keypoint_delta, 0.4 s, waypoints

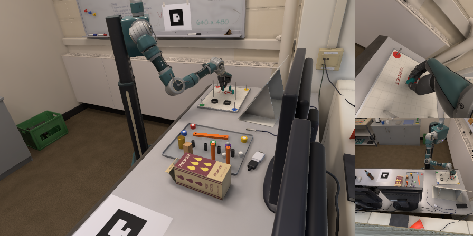R 252 624 1490, 0 100 0, 61 0 79, 7, tips 15 36 125, 24 58 126, 6 57 125, -10 42 56, -22 42 51. Base. Camera 1420, -5 49 87, 99 10 0

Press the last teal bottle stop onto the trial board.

R497506494510501514501499503t501511497i499493498m500494497r500500500l500500500 B500500500
